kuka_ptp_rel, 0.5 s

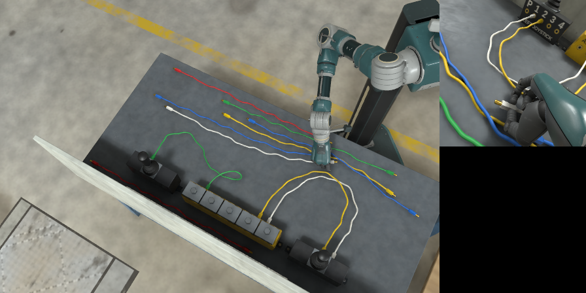R joints -61 8 34 125 52 -38 -3, 163 -336 9, 8 25 -97, 91 -42 -3, 1, tips 17 34 106, 21 57 108, 7 44 67, -10 42 60, -22 40 54. Torso joints 781. Base. Camera 704 -775 1760, -39 1 -92, 23 97 -9

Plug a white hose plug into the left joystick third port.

PTP_REL {A1 8.63, A2 -6.42, A3 7.01, A4 11.43, A5 -16.35, A6 -21.02, A7 24.35}
GRIP(0.5)
SET_thumb({thumb_x 0.0, thumb_y 1.4, thumb_z -0.2})
SET_index({index_x 0.2, index_y -0.8, index_z -0.5})
SET_middle({middle_x 0.0, middle_y 1.0, middle_z -2.8})
SET_ring({ring_x 0.4, ring_y 2.3, ring_z -4.3})
SET_little({little_x -0.9, little_y 1.0, little_z -1.3})
